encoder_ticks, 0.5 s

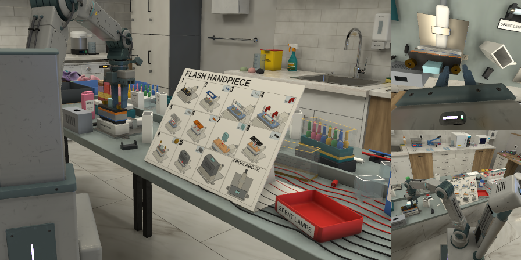R joints 25 19 -11 93 4 68 19, 473 -273 118, 0 1 -100, -83 -56 0, 32. Torso joints 401. Base. Camera -893 -50 384, 91 -34 -25, -34 -94 2
2331,2265,1922,3111,2095,2825,2268,32,401,0,0,2048

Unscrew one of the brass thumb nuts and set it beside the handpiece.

2221,2276,1781,3112,2146,2827,3029,32,401,0,0,2048
